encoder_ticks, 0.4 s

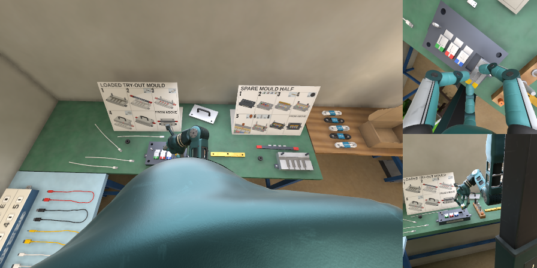R joints 14 0 105 55 -99 97, 411 46 108, 13 22 -97, -16 -96 -24, 28, tips 0 -9 143, 25 14 151, -25 15 152. Torso joints 834. Base. Camera 93 -16 860, 45 -11 -89, -24 -97 0
2209,2053,3243,2676,924,3148,28,0,-9,143,25,14,151,-25,15,152,834,0,0,2048

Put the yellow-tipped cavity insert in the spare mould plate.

2172,2058,3165,2669,1011,3181,13,0,-10,143,-4,-2,134,5,-3,134,834,0,0,2048
